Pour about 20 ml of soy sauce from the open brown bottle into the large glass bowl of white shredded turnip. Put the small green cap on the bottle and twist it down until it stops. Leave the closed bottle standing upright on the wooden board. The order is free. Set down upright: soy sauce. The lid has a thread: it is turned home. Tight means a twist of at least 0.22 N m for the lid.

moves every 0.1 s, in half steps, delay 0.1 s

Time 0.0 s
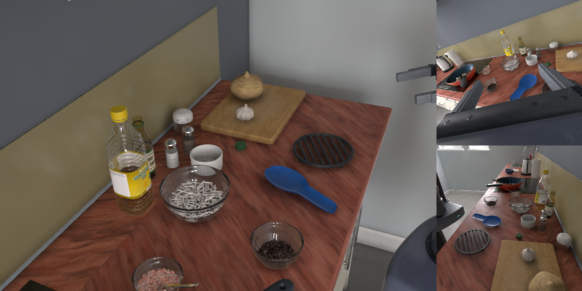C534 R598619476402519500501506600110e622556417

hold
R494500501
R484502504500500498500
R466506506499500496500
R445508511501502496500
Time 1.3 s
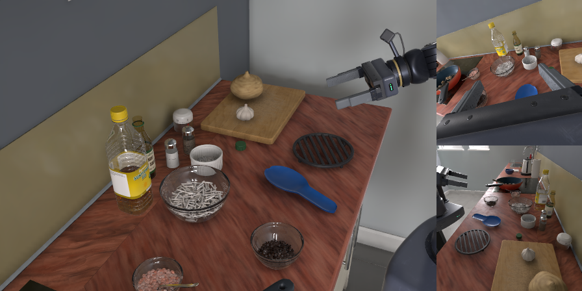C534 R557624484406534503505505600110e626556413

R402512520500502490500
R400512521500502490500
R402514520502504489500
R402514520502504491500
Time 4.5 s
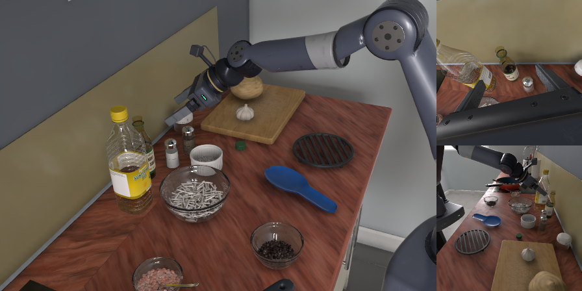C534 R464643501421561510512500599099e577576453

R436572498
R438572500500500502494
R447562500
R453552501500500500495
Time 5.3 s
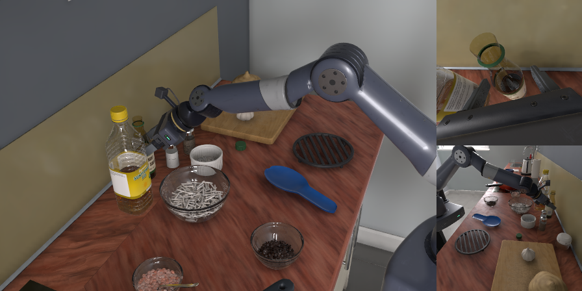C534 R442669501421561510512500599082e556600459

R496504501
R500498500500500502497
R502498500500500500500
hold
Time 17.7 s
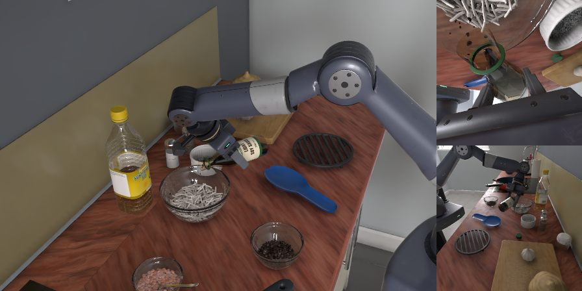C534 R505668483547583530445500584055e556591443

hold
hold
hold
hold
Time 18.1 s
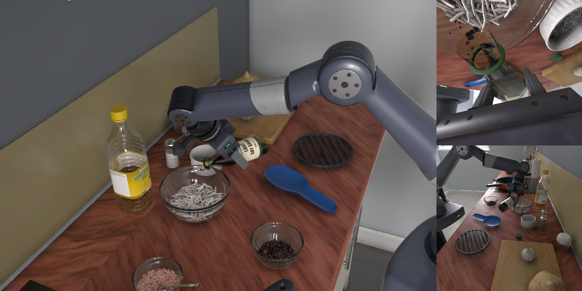C534 R505668483547583530445500584055e556591443

hold
hold
hold
hold
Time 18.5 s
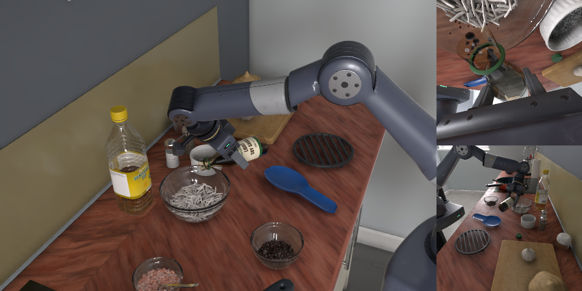C534 R505668483547583530445500584055e556591443

hold
hold
hold
hold
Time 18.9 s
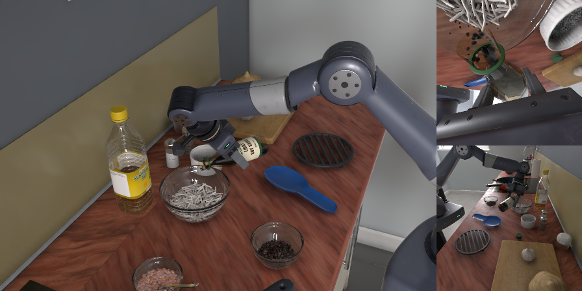C534 R505668483547583530445500584055e556591443

hold
hold
R504498499503500497500
R504500499505500495500
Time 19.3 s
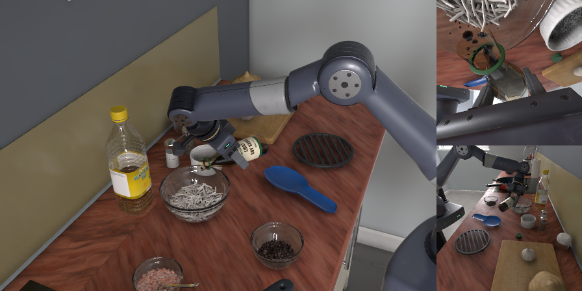C534 R505668483547583530445500584055e556591443

hold
hold
hold
hold
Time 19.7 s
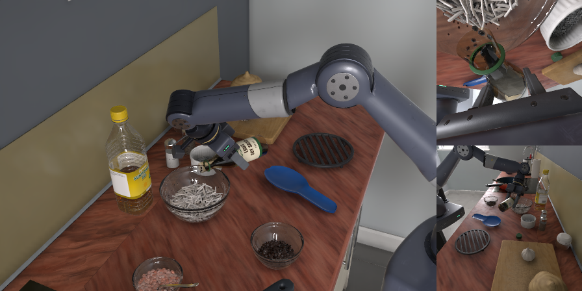C534 R505668483549581532445500584055e555592443

hold
hold
hold
hold
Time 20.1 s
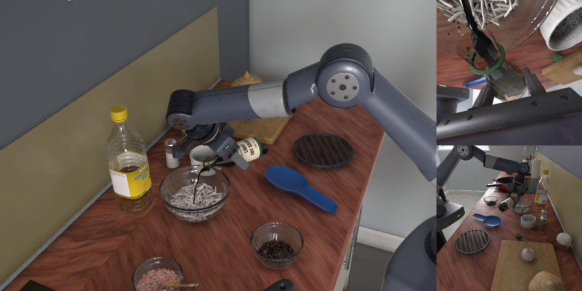C534 R505668483549581532445500584055e555592443

R500490500494500508500
R500482498489500517500
R499474496485500524500
R499472496482500527500
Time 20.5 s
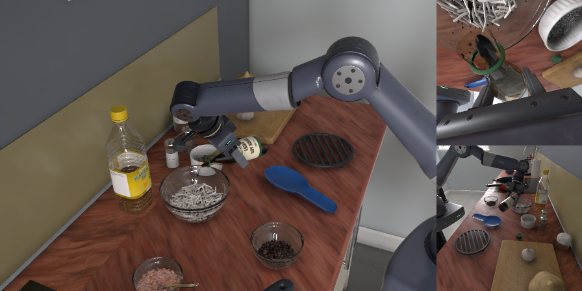C534 R505666482542587527445500584055e557589443

R500468498479500532500
R502464500477500534500
R502460500476500538500
R504460499474500541500
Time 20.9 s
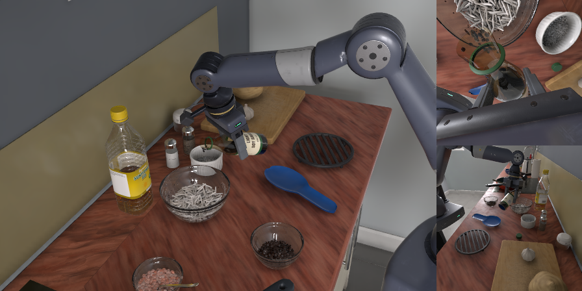C534 R504661482522596514445501584055e568580445

R504462499473500543500
R504466501474500541500
R503468505474502541500
R505472513476502538500
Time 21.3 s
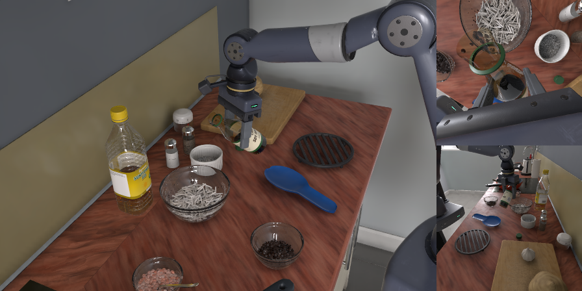C534 R504653482487599492446500584055e582570446

R512478532479506536500
R518484553483512533500
R525490574488518527500
R531494589491520525500
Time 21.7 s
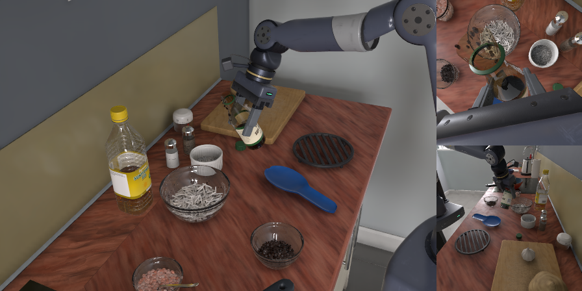C534 R507649491461590480452499588055e590567450

R533498597493522522500
R534500603495524522500
R535500607495524522500
R534498605493524522500
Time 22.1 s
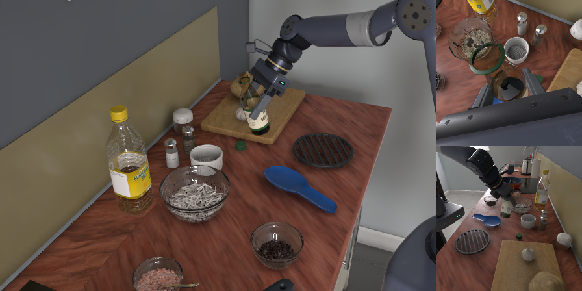C534 R513649513443581483468497595055e595569459

R534498601495524522500
R534498601495524522500
R536498603495524522500
R535502599495522522500
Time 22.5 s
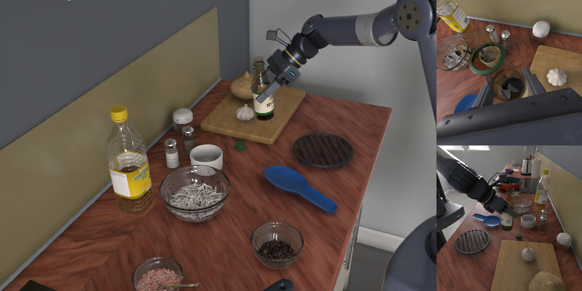C534 R520649533430571490483498599055e599574470

R528514578496518517500
R517528547496512509500
R507530521499506504500
R503524503
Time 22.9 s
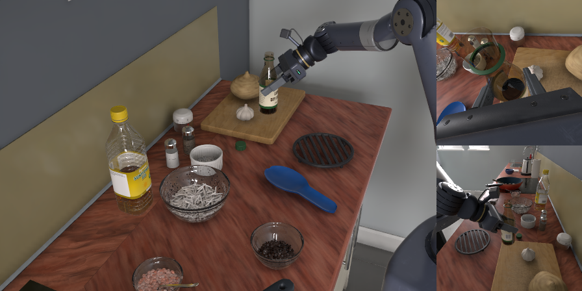C534 R525653550421561497497500600055e602580480

R501512496
R502502498
hold
hold
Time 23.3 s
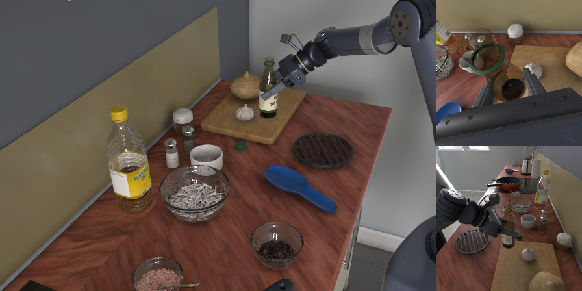C534 R525657551421561498498500600055e601582482

hold
hold
hold
R501496496
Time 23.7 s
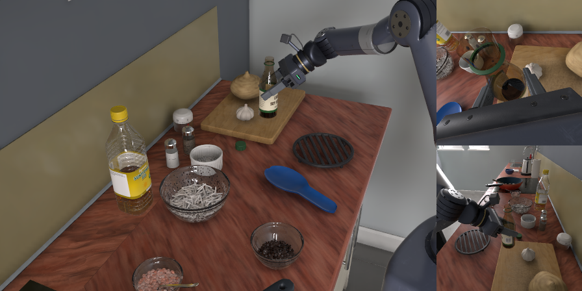C534 R525657550421561498497500600055e601582482

hold
hold
hold
R502498498
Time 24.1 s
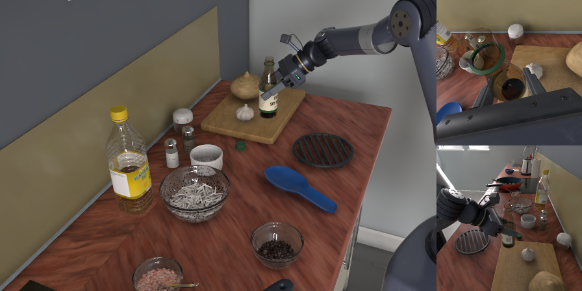C534 R525657550421561498497500600055e601582481

hold
hold
hold
R502496500
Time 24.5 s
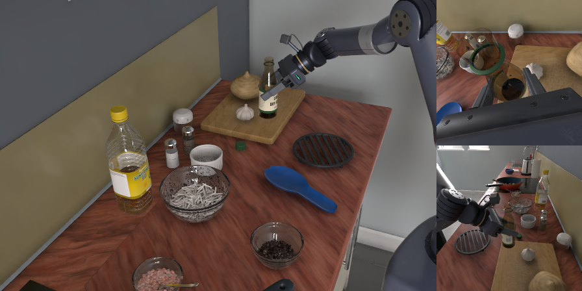C534 R525657550421561498497500600055e601582481

hold
hold
hold
hold
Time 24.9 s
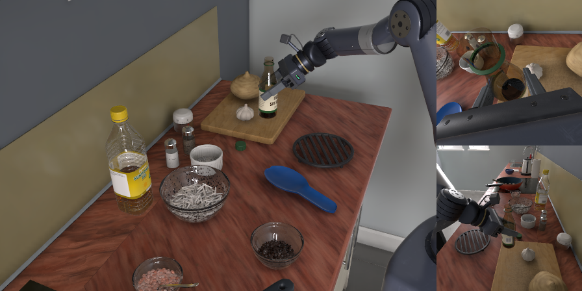C534 R525657550421561498497500600055e601582482

hold
hold
hold
hold
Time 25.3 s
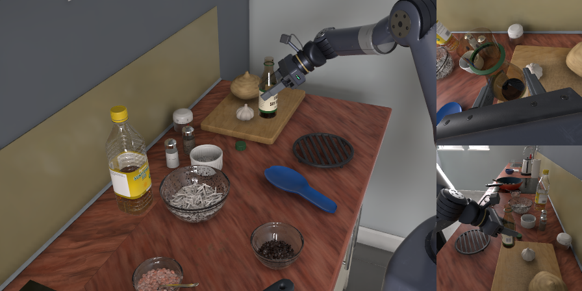C534 R525657550421561498497500600055e601582482

hold
hold
hold
hold
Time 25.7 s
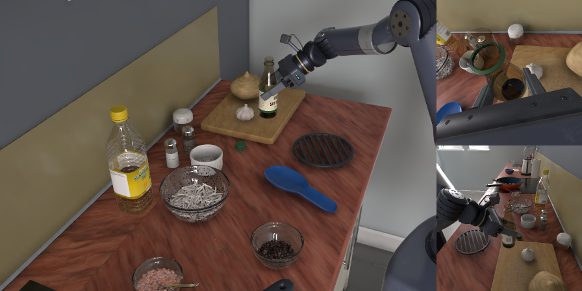C534 R525657550421561498497500600055e601582481

hold
hold
hold
hold
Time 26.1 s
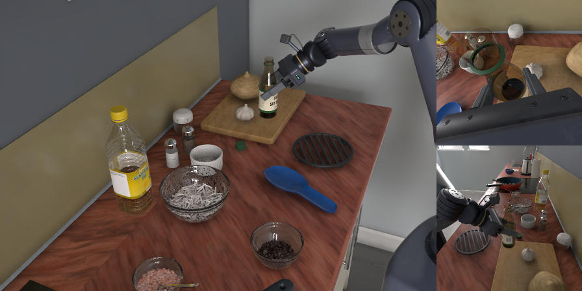C534 R525657550421561498497500600055e601582482

hold
hold
hold
hold
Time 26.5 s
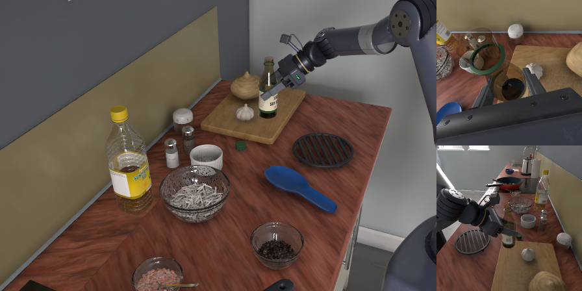C534 R525657550421561498497500600055e601582482

hold
hold
hold
hold
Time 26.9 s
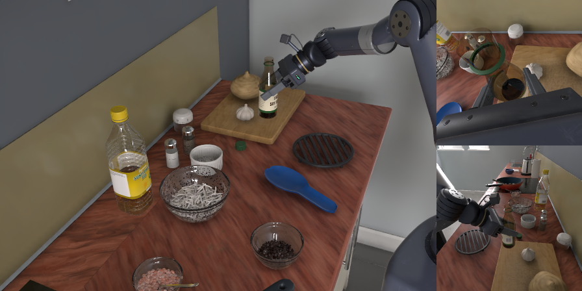C534 R525657550421561498497500600055e601582482

hold
hold
hold
hold
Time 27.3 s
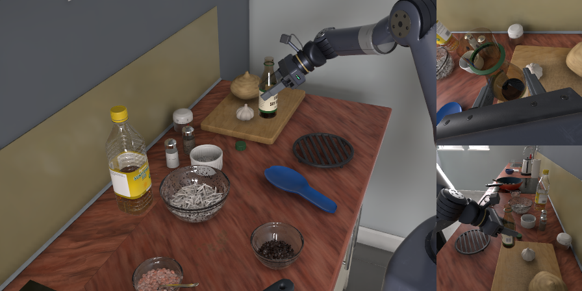C534 R525657550421561498497500600055e601582482

hold
hold
hold
hold
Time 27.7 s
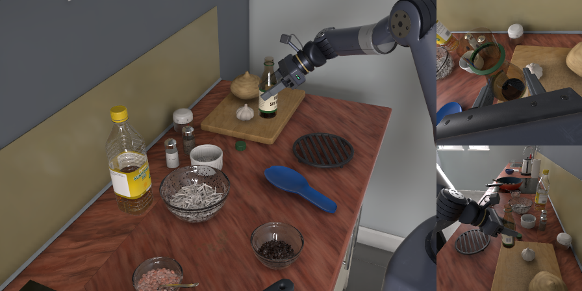C534 R525657550421561498497500600055e601582482

hold
hold
hold
hold
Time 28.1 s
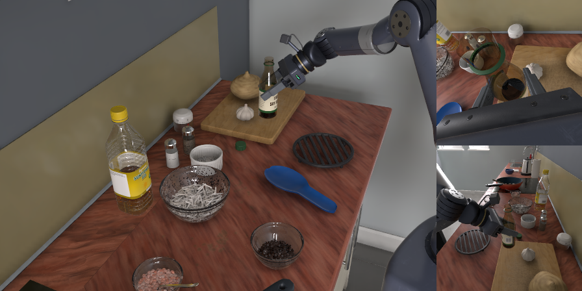C534 R525657550421561498497500600055e601582482

hold
hold
hold
hold
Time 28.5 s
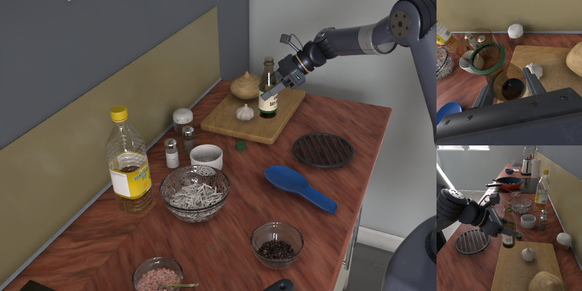C534 R525657550421561498497500600055e601582482

hold
hold
hold
hold
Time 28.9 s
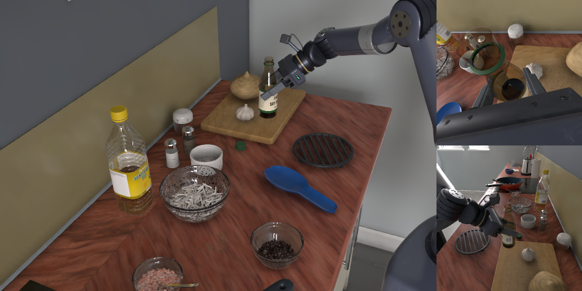C534 R525657550421561498497500600055e601582482

hold
hold
hold
hold
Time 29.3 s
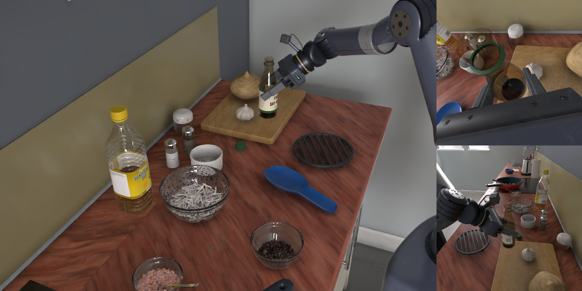C534 R525657550421561498497500600055e601582481

R501496496
R500490490
R497480480
R491466461500498500500
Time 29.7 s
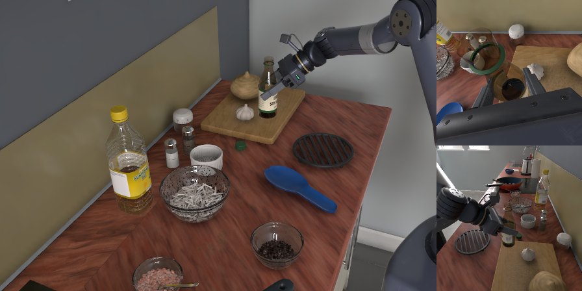C534 R525656549421561498497500600055e601581481

R484456440500496498500
R476462413502488491500
R469476394505478485500
R465488385507472478500
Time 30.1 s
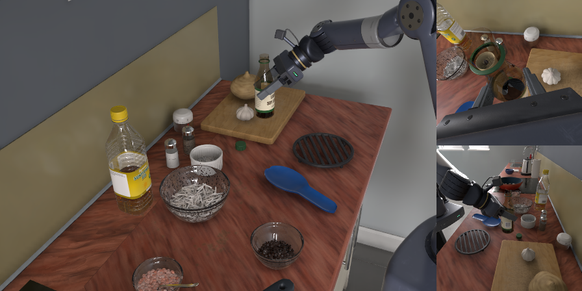C534 R520649534424564494491499600055e601574472

R461494376509468475500
R463496375507468476500
R466498379507468476500
R466496381509468475500
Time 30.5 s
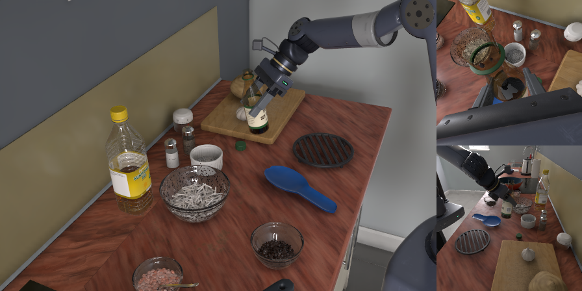C534 R512648508440578482468497595055e597569459

R468498388508470473500
R475500407510476471500
R482506430513482468500
R493512459519488465500
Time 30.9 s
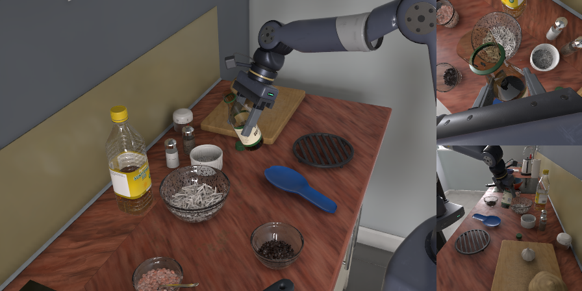C534 R505649486462590478449499586055e592567450

R499516480524494460500
R503520493526498459500
R502524500526500461500
R502526502526500461500
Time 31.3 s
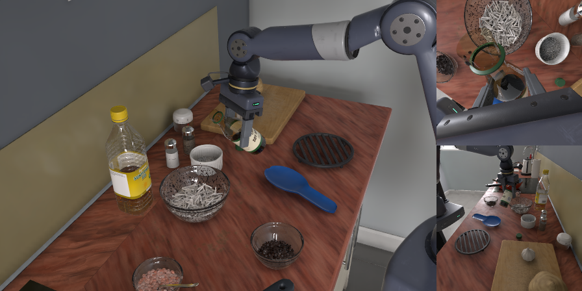C534 R504653482490599493445500584055e583570447

R502528500526500461500
R500528498524500464500
R502526498521500466500
R504524499520500471500
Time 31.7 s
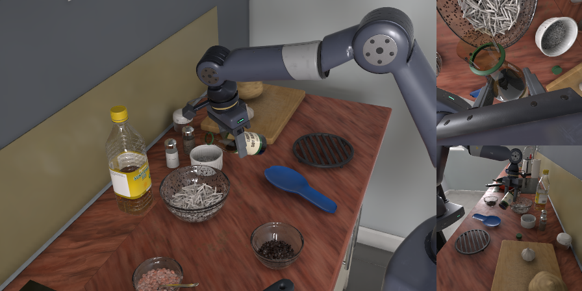C534 R504660481519598512445500584055e571577445

R504522501518500473500
R507518503515500476500
R509516502514500478500
R509512502512500481500
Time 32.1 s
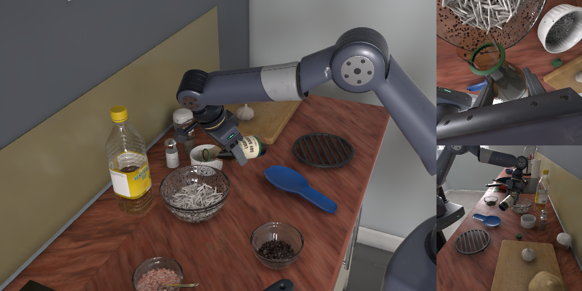C534 R504664482535591523445500584055e561586444

R507512503511500483500
R505508503509500488500
R506506501508500490500
R504502501505500493500
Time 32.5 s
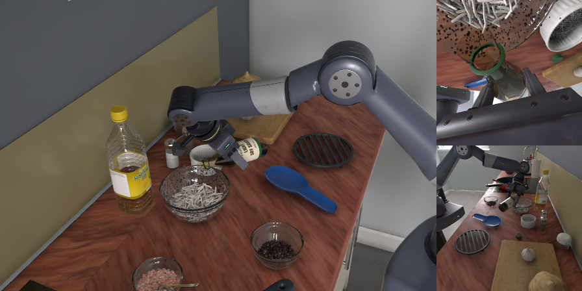C534 R505668482547583531446500584055e556591443

R504500499503500495500
hold
hold
hold
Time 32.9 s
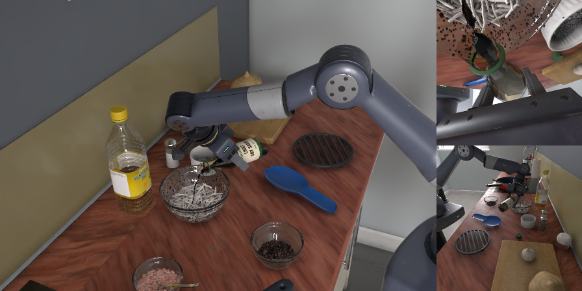C534 R505669482549581532445500584055e554593442

hold
hold
hold
hold
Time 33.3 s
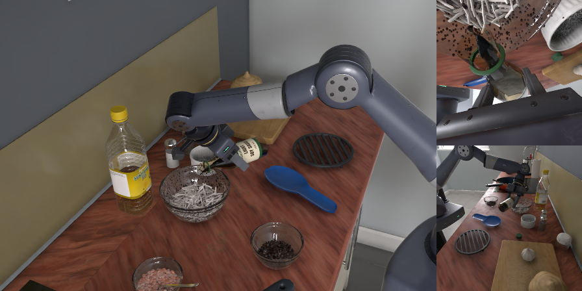C534 R505669482549581532445500584055e554593442

hold
R502492500497500505500
R500486500492500510500
R500478498488500519500
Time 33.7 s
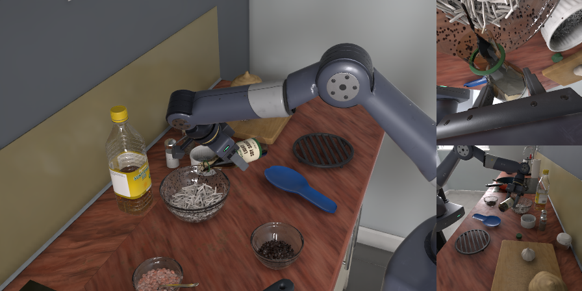C534 R505668482547583531445500584055e555592443

R497474497483500526500
R500468498479500532500
R502464500477500536500
R502460500474500539500
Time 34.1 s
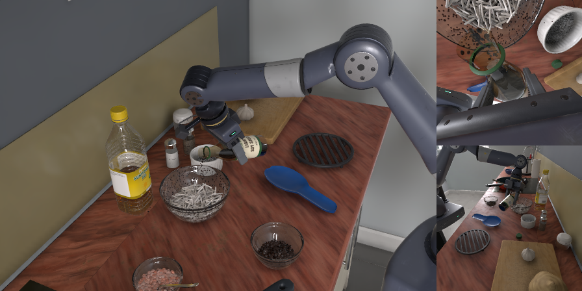C534 R504663482529594518445500584055e563584444

R502458498473500541500
R502460500474500541500
R504462499475500543500
R502468502473500541500
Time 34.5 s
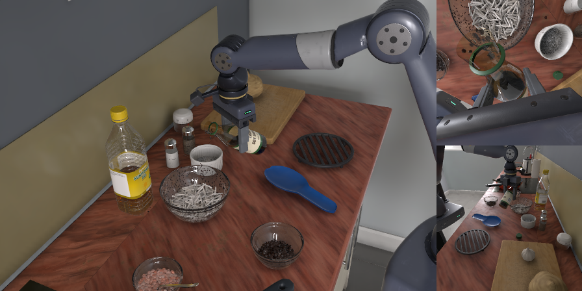C534 R504655482498600499445500584055e577573446

R504470509474502539500
R510476524479506536500
R516482542483510533500
R521488565486514530500
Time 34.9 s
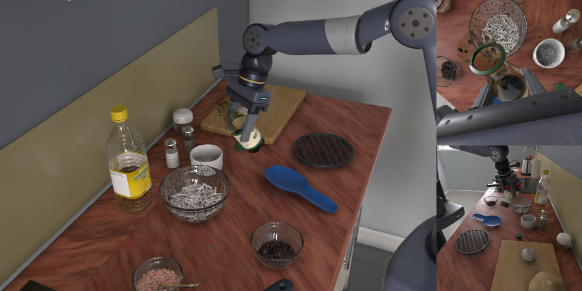C534 R505650485470594482448499586055e588568448

R528492586490518527500
R532498595493522522500
R534500601495524522500
R534500603495524522500
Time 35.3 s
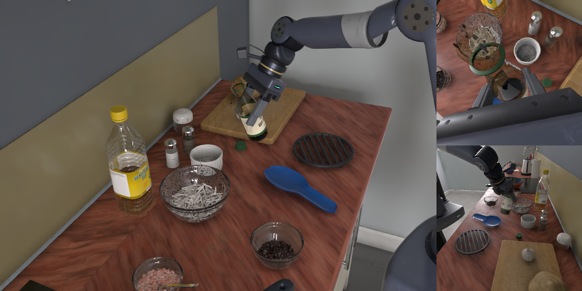C534 R510649504449584481461497592055e594568455

R534498605493524522500
R534498605493524522500
R534498605495524522500
R534498603495524522500
